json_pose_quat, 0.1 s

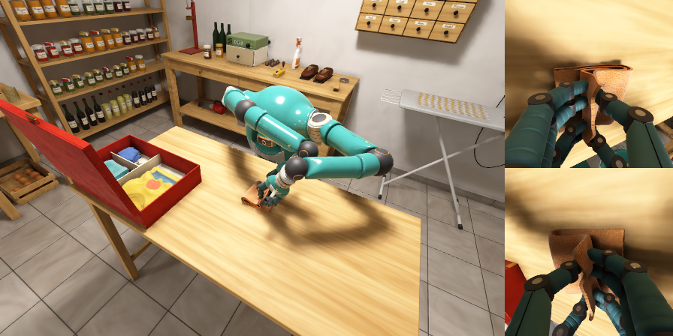R 413 169 48, 8 -44 -90, 4 90 -44, 0, tips 0 -11 145, 12 5 146, -12 5 147. L 484 170 48, -7 -44 -90, 5 -90 44, 1, tips 0 11 146, 12 -8 146, -12 -6 146. Base. Camera 1073 424 714, -69 -37 -63, -51 86 5
{"right": {"position": [0.413, 0.169, 0.048], "rotation": [0.044, 0.013, 0.973, -0.224], "gripper": 0.000, "thumb": [0.000, -0.011, 0.145], "index": [0.012, 0.005, 0.146], "middle": [-0.012, 0.005, 0.147]}, "left": {"position": [0.484, 0.170, 0.048], "rotation": [0.225, 0.973, 0.016, -0.042], "gripper": 0.001, "thumb": [0.000, 0.011, 0.146], "index": [0.012, -0.008, 0.146], "middle": [-0.012, -0.006, 0.146]}, "base": [0.000, 0.000, 0.000]}

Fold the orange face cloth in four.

{"right": {"position": [0.413, 0.166, 0.047], "rotation": [0.043, 0.013, 0.973, -0.225], "thumb": [0.000, 0.016, 0.130], "index": [0.012, -0.015, 0.135], "middle": [-0.012, -0.016, 0.135]}, "left": {"position": [0.485, 0.167, 0.047], "rotation": [0.225, 0.973, 0.017, -0.042], "gripper": 0.000, "thumb": [0.000, -0.017, 0.129], "index": [0.012, 0.014, 0.135], "middle": [-0.012, 0.015, 0.135]}}
